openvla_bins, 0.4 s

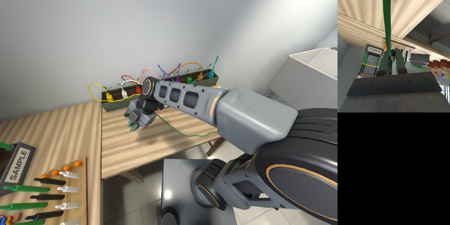R -141 52 460, -54 66 52, 71 69 -14, 13. Base. Head 1 53. Camera 603, 0 -60 -80

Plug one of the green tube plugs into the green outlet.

170 83 149 171 125 88 0 128 128 128 128 128
